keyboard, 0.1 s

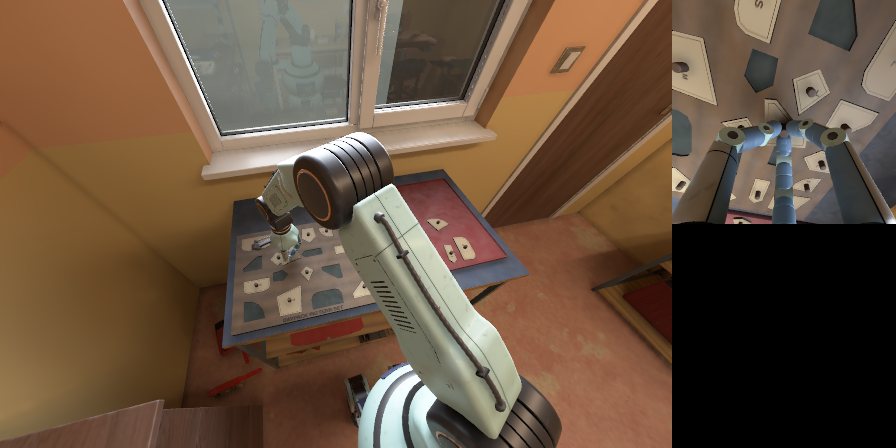R -165 686 412, -1 100 0, -3 0 100, 7, tips 0 -12 146, 10 6 146, -9 5 146. Base. Head -13 52. Camera 754, 0 78 62, 100 0 0

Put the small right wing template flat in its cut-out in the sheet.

> a29 f1 s3 e3 x7
